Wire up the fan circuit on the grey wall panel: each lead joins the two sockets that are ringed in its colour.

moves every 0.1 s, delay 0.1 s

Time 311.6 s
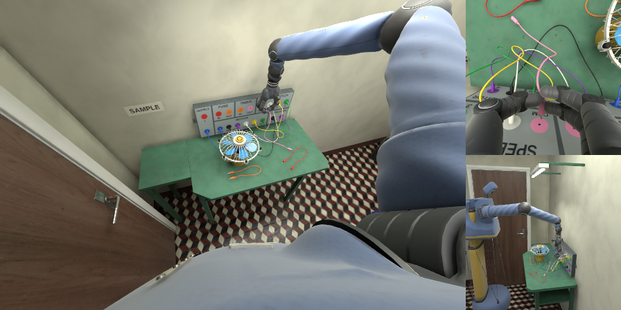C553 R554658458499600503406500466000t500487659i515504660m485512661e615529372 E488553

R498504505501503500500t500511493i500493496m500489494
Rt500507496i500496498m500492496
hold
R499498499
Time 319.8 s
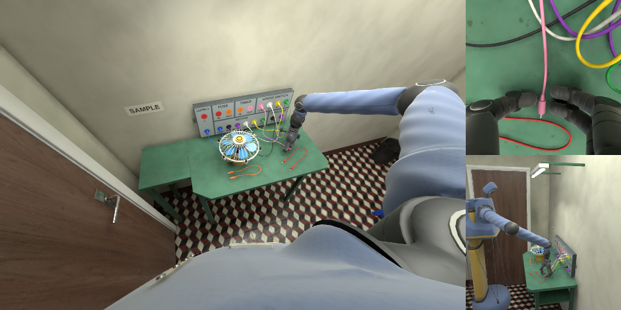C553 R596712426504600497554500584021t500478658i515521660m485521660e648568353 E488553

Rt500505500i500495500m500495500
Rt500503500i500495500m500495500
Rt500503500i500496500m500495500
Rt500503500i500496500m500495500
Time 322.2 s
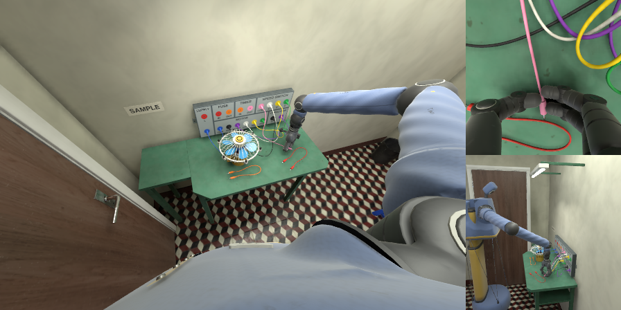C553 R596712426504600497554500584002t500485658i515505660m485514660e647568353 E488553

Rt500507497i500495497m500493497
Rt500508496i500494497m500492497
Rt500510495i500493496m500490496
Rt500511494i500492495m500489495
Rt500512493i500491494m500488494
Rt500513493i500490494
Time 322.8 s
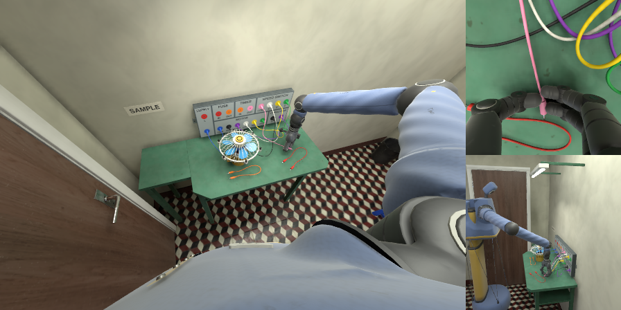C553 R596712426504600497554500584001t500486658i515504659m485514660e647568353 E488553

R497494498501497500500
R494484498501491500500
R489472498500484500500t500511494i500492495m500489495
R485460498500477500500t500508495i500493496m500490495e500480503
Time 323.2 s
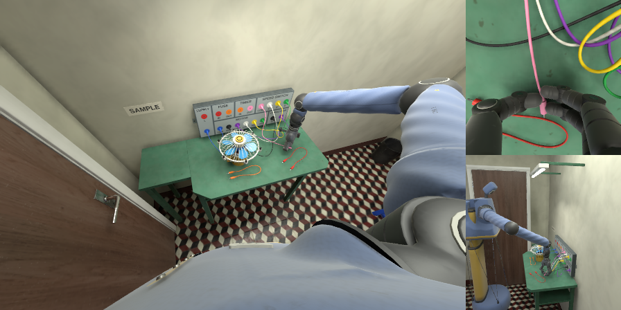C553 R594706425504600499543500590000t500486658i515504659m485514660e648565352 E488553

R480451497500471500500t500509495e500474503
R477444498499466500500t500511494i500492495m500489494e499471503
R475443499499463499500t500512493i500491495m500488494e496473505
R473444502500463499500i500490494m500487493e494473506
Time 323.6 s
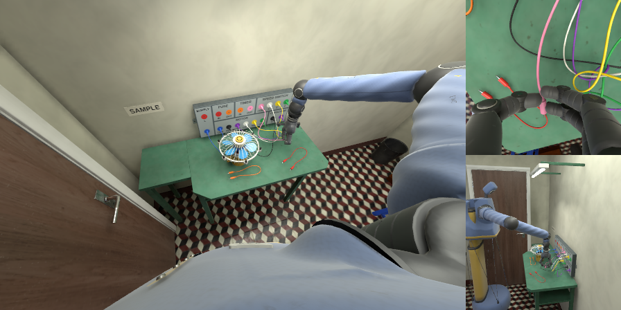C553 R586688425504600501503499600000t500486658i515504660m485514661e650556352 E488553

R469447506500463499500e488473510
R463451512499463499500e477475518
R458457518499463498500e471478522
R456461522500463498500e469479522
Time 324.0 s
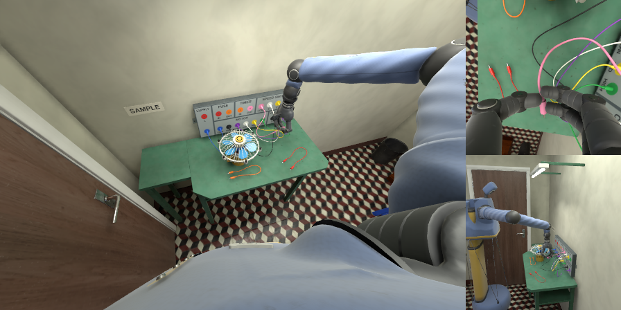C553 R573666429504600503450499587000t500486658i515504659m485514661e645544356 E488553

R456465523501463499500e468480521
R455469524501463499500e466483521
R456480526502463499500e464488521
R458495528502463499500e463496521
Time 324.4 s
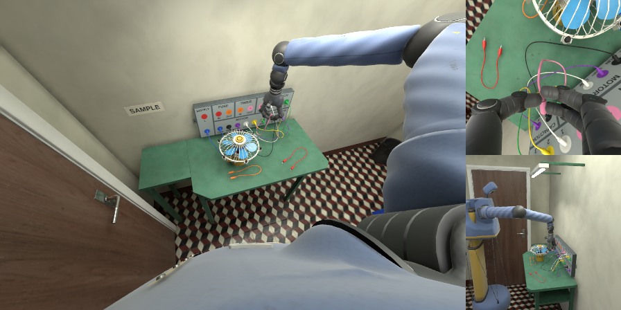C553 R552653441503600507409499542000t500486658i515504659m485514661e628533367 E488553

R462508529502465500500e464503520
R466516528502468500500e466507518
R473517523503474500500e473510514
R480513517503481501500e480509510
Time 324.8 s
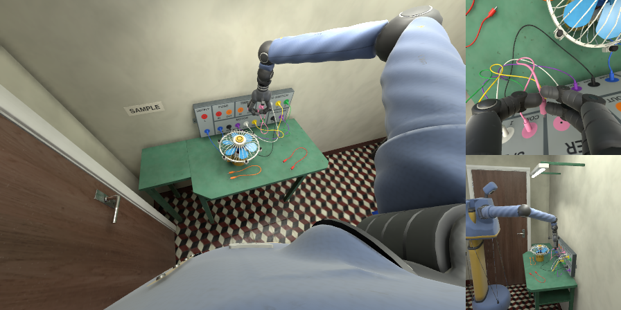C553 R537658453499600510400500496000t500486658i515504659m485514661e614534374 E488553

R488508510502488501500
R493505505501493500500
R496502502501496500500t500511494i500491495m500488494
Rt500509495i500493496m500490495
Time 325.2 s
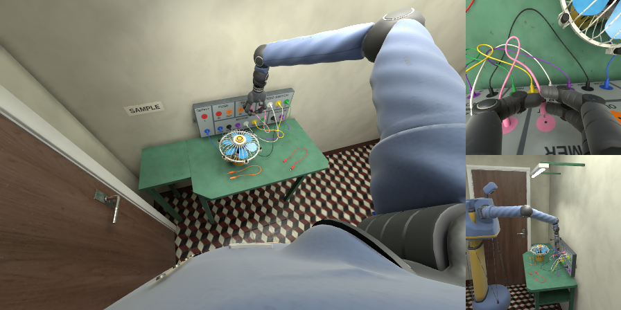C553 R534661456497599511402499483000t500486658i515504660m485514661e609535376 E488553

hold
R499498498501500501500
hold
R499498499500500500500
